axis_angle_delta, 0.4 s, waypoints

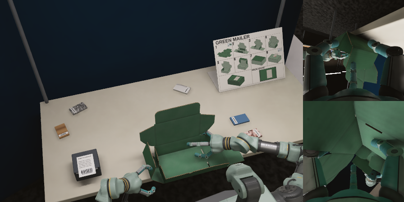R 558 -113 64, 59 72 -37, -81 57 -17, 96, tips 0 -56 147, 48 28 147, -49 28 147. L 450 172 84, 32 -72 -62, 52 68 -52, 81, tips 0 48 146, 42 -24 146, -42 -24 147. Base. Camera -369 395 1409, 67 -22 -70, -35 -94 -4

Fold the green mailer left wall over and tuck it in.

right position: 0.1 0.0 -0.5; rotation: -0.56 -0.82 0.09 1.4; gripper: 10.6; thumb: 0.0 0.1 0.0; index: 1.8 0.0 -0.3; middle: 0.0 0.0 0.0
left position: 0.0 -4.9 -0.3; gripper: 8.1; thumb: 0.0 0.0 0.0; index: 0.0 0.0 0.0; middle: 0.0 0.0 0.0
base: 0.0 0.0 0.0
